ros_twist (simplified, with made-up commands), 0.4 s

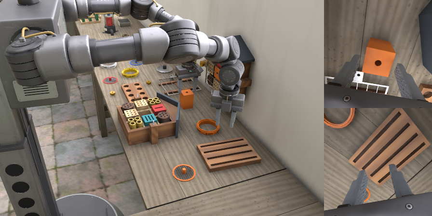R 662 -197 946, 0 0 -100, 85 -52 0, 40. L 633 166 896, 0 0 -100, -100 -7 0, 63. Base. Camera 231 -1013 1585, 19 82 -54, 97 -23 0

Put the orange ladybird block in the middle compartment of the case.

right_twist: {linear: {x: 0.000, y: 0.000, z: 0.000}, angular: {x: 0.00, y: 0.00, z: 0.00}}
right_gripper: {position: 0.040}
left_twist: {linear: {x: -0.001, y: 0.002, z: -0.024}, angular: {x: 0.00, y: 0.00, z: 0.00}}
left_gripper: {position: 0.063}
cmd_vel: {linear: {x: 0.000, y: 0.000}, angular: {z: 0.000}}
